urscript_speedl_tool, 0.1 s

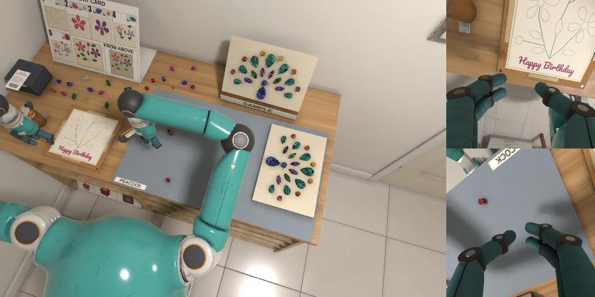R -236 871 407, 0 100 0, -69 0 72, 12, tips 0 -15 146, 12 14 147, -12 14 146. L -626 901 422, 0 100 1, 99 0 -14, 40, tips 0 29 145, 12 -28 147, -12 -28 147. Base. Camera 1812, 1 92 40, 100 -1 0

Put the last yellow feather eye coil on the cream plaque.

halt
